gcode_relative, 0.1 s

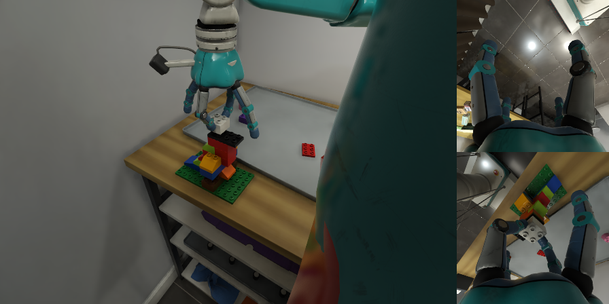R 324 -362 157, 0 1 -100, -3 -100 -1, 25, tips 0 -20 122, 76 0 122, 0 19 122, -76 0 122. L 99 518 185, 0 0 -100, 0 -100 0, 126, tips 0 73 123, 73 0 123, 0 -73 123, -73 0 123. Base. Head -58 40. Camera 120 -72 376, 41 -65 -64, -85 -53 0

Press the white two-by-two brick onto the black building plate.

T1 G91 G1 X0.4 Y-0.5 Z-1.9 A0.0 B0.0 C0.0 S10.4
